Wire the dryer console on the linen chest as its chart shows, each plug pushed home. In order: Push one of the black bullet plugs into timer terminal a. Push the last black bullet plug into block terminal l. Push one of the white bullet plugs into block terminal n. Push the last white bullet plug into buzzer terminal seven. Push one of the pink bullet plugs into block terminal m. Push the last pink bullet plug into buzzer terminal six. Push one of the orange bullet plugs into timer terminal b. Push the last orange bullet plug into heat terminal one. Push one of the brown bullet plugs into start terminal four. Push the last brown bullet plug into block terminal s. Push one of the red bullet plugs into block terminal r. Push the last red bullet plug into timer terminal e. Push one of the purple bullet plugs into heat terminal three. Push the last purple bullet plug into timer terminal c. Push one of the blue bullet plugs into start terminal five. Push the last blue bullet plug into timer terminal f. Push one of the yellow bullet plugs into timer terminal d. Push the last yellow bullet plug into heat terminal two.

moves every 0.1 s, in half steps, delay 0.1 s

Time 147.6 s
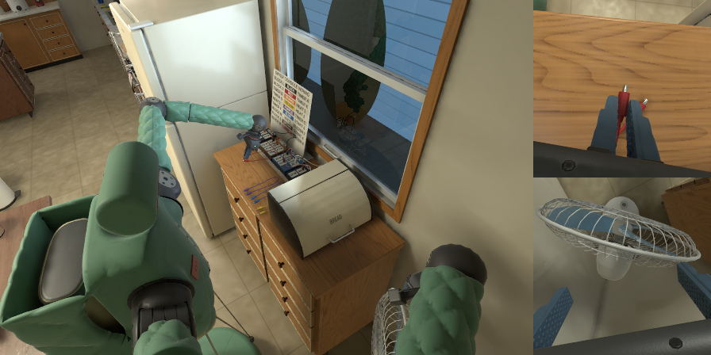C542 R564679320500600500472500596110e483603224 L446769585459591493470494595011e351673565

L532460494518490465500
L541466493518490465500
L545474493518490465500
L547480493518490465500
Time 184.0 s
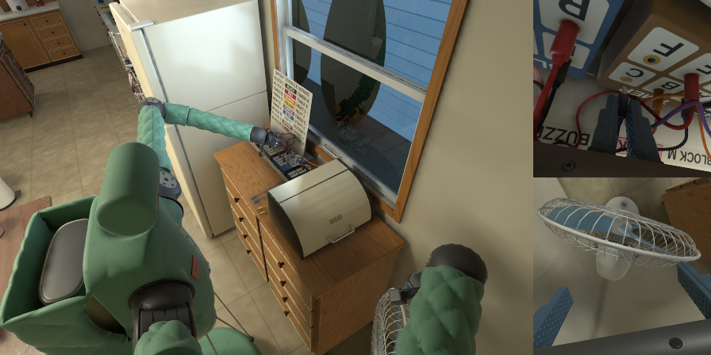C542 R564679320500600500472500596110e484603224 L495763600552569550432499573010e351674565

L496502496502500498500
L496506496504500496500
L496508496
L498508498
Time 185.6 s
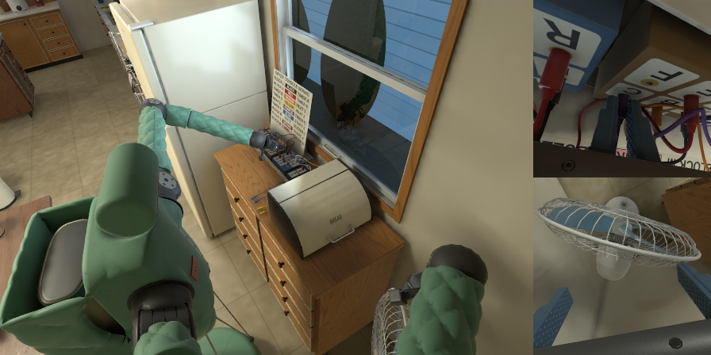C542 R564679320500600500472500596110e484603224 L495767600554566552432498573010e352675565

hold
hold
hold
hold
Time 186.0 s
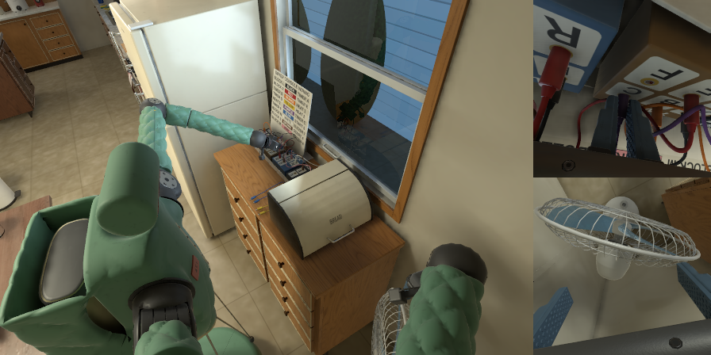C542 R564679320500600500472500596110e484603224 L495767600554567551432499573010e352675565

hold
L498494498500500500514
hold
hold
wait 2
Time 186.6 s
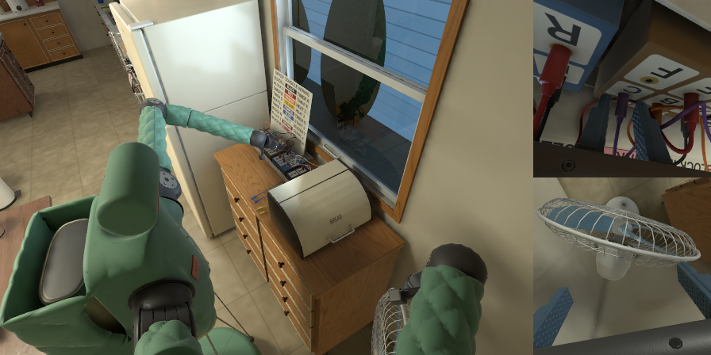C542 R564679320500600500472500596110e483603224 L495767600553567551432499573024e352675565

L498498498
hold
hold
hold
L489480487
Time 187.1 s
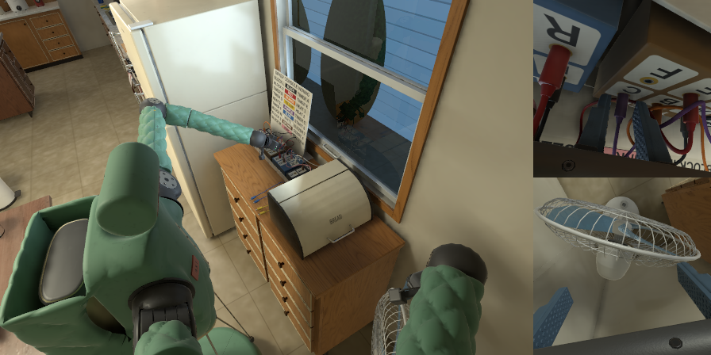C542 R564679320500600500472500596110e484603224 L495767600553567551432499573024e352675565

L479460479
L470442468493500510500
L468434462485502519500e474480492
L473428456478502527500e482484493
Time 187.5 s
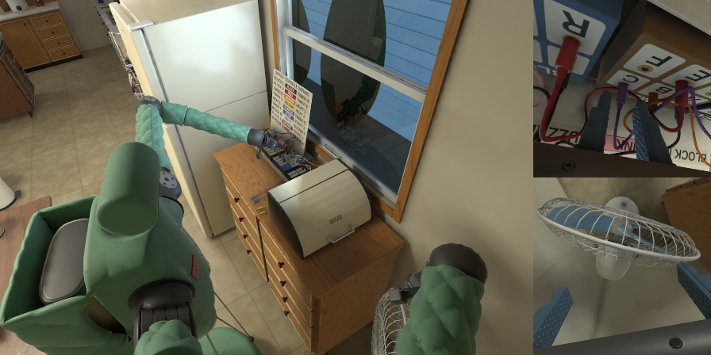C542 R564679320500600500472500596110e483603224 L492761597552569550432498573024e348670564

L475428448474504530500e492494498
L476444434474504532500e502498500
L478454429474504530500e512508505
L475476418474504532500e520516507
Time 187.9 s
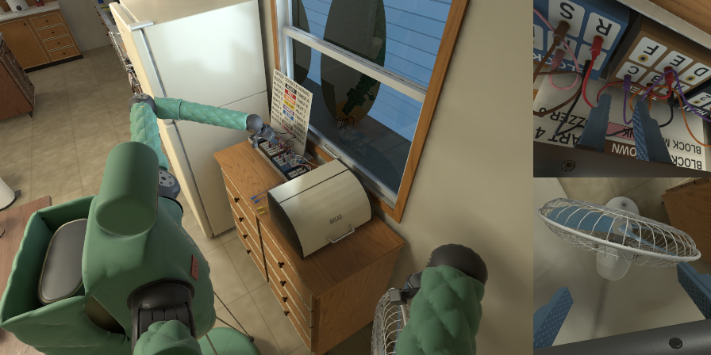C542 R564679320500600500472500596110e484602224 L487748587538584538433497575024e344666563

L477478418474502530500e527518510
L473494416476502531500e531526512
L473500416476502531500
L475504416474502530500
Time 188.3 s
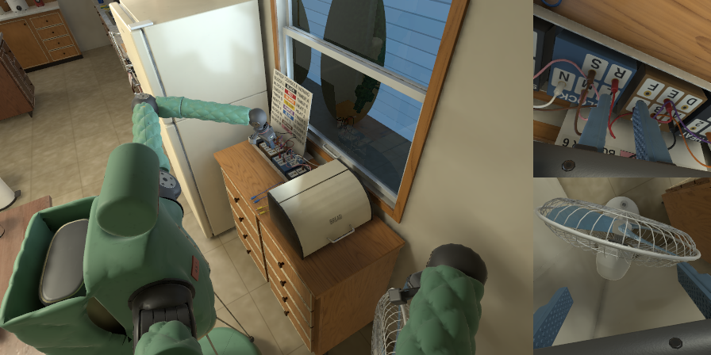C542 R564679320500600500472500596110e484603224 L481745571519596521436496577024e347669563

L475510416474502532500
L475514418474504532500
L475518418474504530500
L475522418474502530500
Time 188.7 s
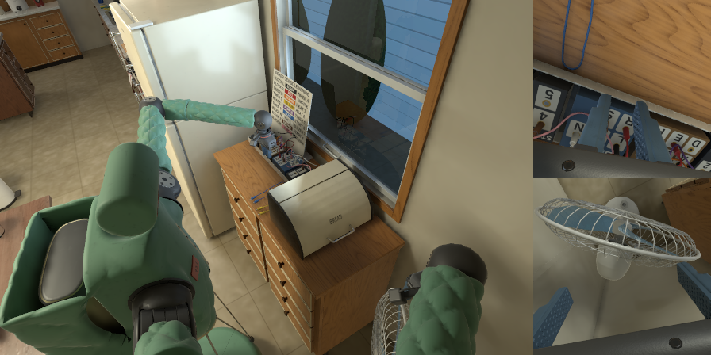C542 R564679320500600500472500596110e484603224 L476747555498600504438496578024e353674566

L475524420476502533500
L475526418476502533500
L475526418474502532500
L477528424474502530500
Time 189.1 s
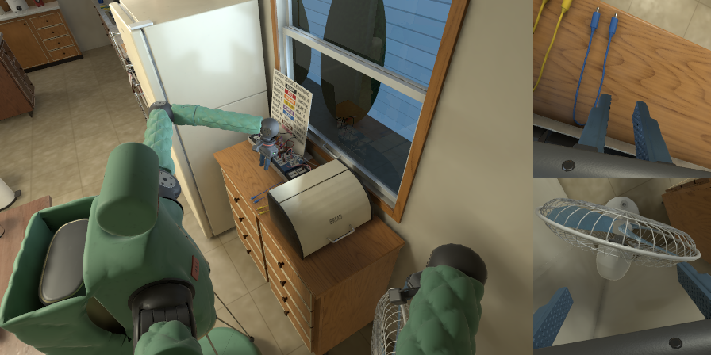C542 R564679320500600500472500596110e484603224 L472752539476596487440496580024e361682567

L475532424474502530500
L476538428476502531500
L476544434476502531500
L481550451478502527500e550550499
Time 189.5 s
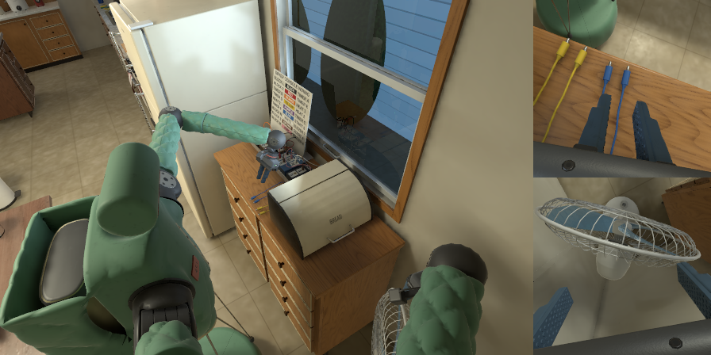C542 R564679320500600500472500596110e483603224 L467760524456585471442498582024e370691568

L482552465480502525500
L487546479487502517500
L489536489494502508500
L494518496
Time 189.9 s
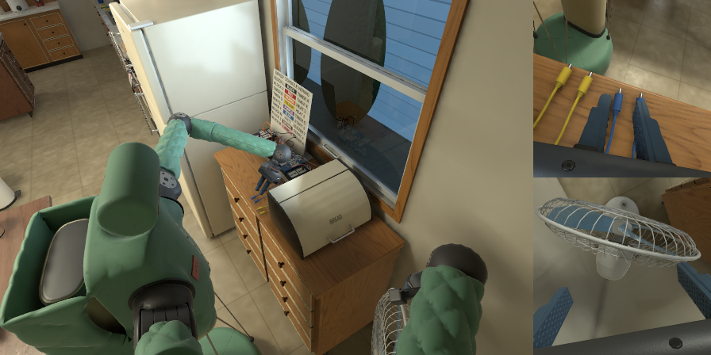C542 R564679320500600500472500596110e483603224 L463770516442572461444499583024e377699568

hold
hold
hold
L496510496500498500500
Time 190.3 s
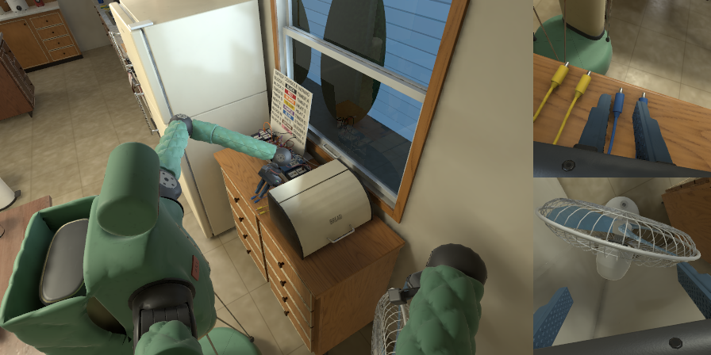C542 R564679320500600500472500596110e483603224 L463773516441571461444500583024e377700568

L493524492
L489530489
L489528491
L489522491
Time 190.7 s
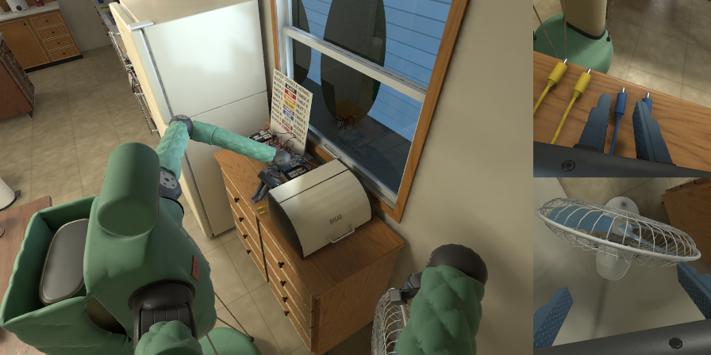C542 R564679320500600500472500596110e483603224 L462777515442571460443500582024e377701568

L490516493
hold
hold
hold
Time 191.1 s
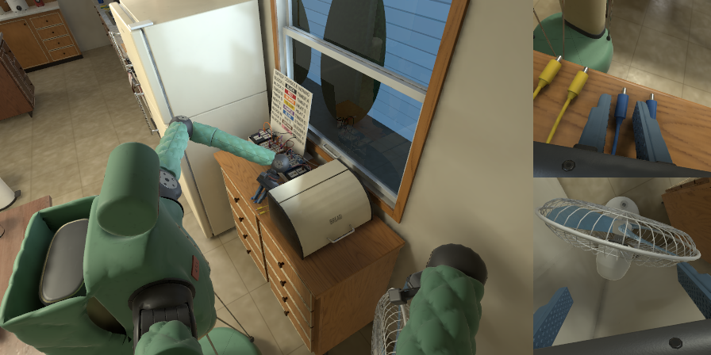C542 R564679320500600500472500596110e483603224 L460781514442571460443500582024e377702567

L498498498500500500476
hold
hold
hold
hold
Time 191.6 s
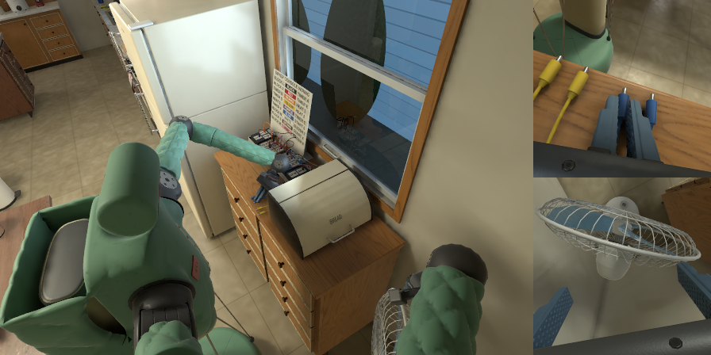C542 R564679320500600500472500596110e483603224 L460781514442571460443500582010e377702567

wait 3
L500476498504498496500
L502458500511498491500
L508446504519496483500
L515448509524492475500
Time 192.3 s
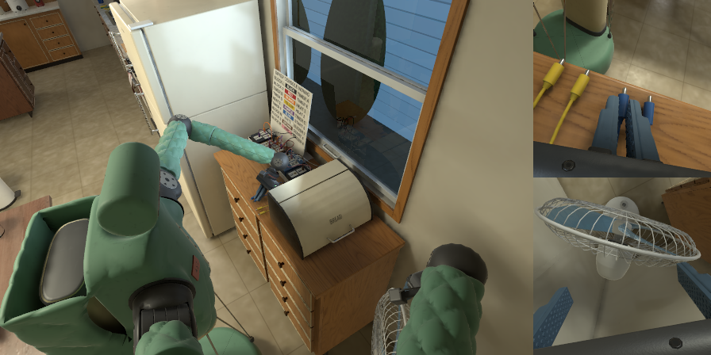C542 R564679320500600500472500596110e483603224 L461778514444574462443499582009e375699568

L527454516528492472500
L535464522528492474500
L540472527528492474500
L542476529528492472500
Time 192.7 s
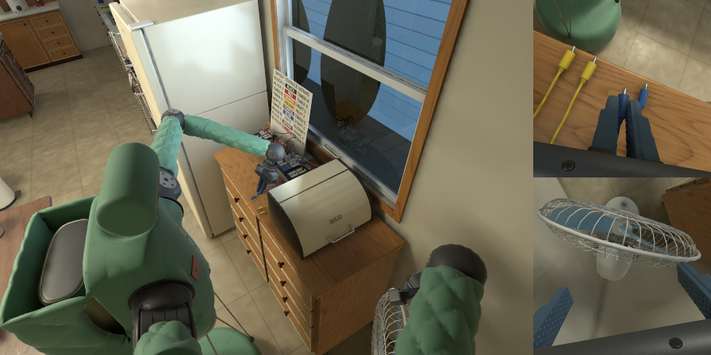C542 R564679320500600500472500596110e483603224 L466769517460588474438495578010e370692568

L542482527530492472500
L544482529530492472500
L544484529530492472500
L544484529528492472500
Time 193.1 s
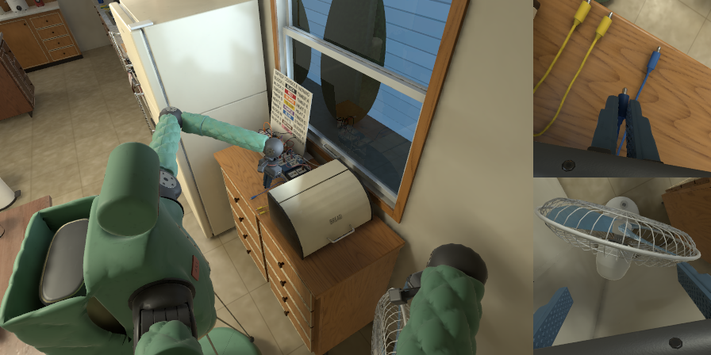C542 R564679320500600500472500596110e484603224 L475765523479597492432492573010e368690568

L544486529530492472500
L544486529530492472500
L544484529530492472500
L544484529528492472500
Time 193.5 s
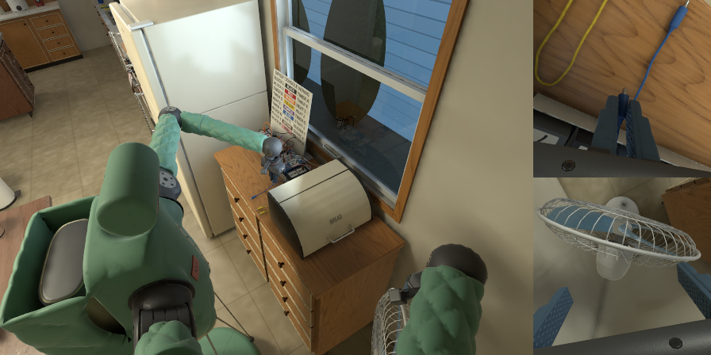C542 R564679320500600500472500596110e484603224 L484763530499599511427491567010e368689568

L544484529528492472500
L544486531530492474500
L544486531530492474500
L544486529530492472500
